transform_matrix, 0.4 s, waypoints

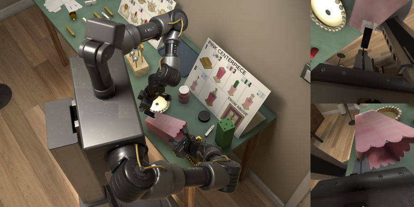R 280 124 46, -48 67 -56, 82 58 0, 2. L 178 279 150, -36 13 -92, -48 -87 7, 3. Base. Camera 91 -679 1565, 9 56 -82, 97 -24 -6
right matrix: -0.326 0.816 -0.477 0.280 0.461 0.578 0.674 0.124 0.825 0.000 -0.564 0.046; gripper: 0.002
left matrix: 0.798 -0.481 -0.364 0.178 -0.469 -0.874 0.126 0.279 -0.379 0.071 -0.923 0.150; gripper: 0.003
base: 0.000 0.000 0.000

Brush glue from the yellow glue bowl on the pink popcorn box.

right matrix: -0.324 0.817 -0.478 0.280 0.461 0.577 0.674 0.124 0.826 -0.002 -0.564 0.045; gripper: 0.000
left matrix: 0.797 -0.481 -0.364 0.143 -0.469 -0.874 0.126 0.305 -0.379 0.070 -0.923 0.122; gripper: 0.000
